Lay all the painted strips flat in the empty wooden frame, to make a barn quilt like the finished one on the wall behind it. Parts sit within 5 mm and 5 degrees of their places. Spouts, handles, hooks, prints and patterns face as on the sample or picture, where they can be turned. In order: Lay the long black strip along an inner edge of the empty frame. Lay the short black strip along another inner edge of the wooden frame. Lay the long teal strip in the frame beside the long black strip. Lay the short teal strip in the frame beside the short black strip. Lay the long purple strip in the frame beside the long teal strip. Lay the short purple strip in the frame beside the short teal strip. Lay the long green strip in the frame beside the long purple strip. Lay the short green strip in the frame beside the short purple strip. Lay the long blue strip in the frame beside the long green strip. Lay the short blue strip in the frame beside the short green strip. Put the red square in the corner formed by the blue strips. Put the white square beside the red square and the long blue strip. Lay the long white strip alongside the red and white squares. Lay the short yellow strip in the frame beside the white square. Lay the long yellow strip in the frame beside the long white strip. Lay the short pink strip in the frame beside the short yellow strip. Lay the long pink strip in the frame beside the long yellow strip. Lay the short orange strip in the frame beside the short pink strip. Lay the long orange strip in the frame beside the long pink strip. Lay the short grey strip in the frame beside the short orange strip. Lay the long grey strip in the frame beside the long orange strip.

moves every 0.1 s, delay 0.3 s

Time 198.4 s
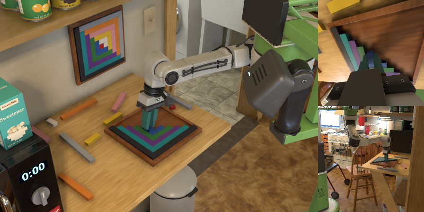C537 R491726514485598485568521570019e585666539

R501501501
R501501501
hold
hold
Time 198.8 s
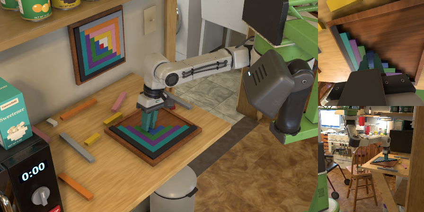C537 R491727514485598485568521570019e584666538

R500500500500500500511
hold
hold
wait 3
R501496501500499500500
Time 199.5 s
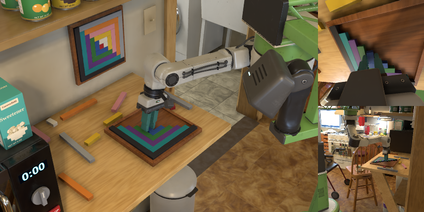C537 R491727514485598485568521570030e585666538

R502488502500498500500
R505484507502493500500
R510485515504486500500
R517489525506479499500
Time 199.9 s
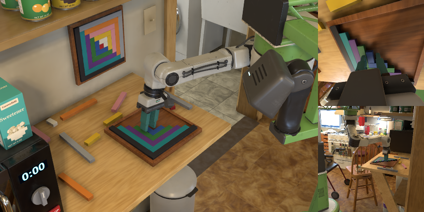C537 R492725514486598485567521571030e585665539

R522492533507473499500e515475503
R524496536507470499500e515475502
R525498537507469498500
R525500537506469498500
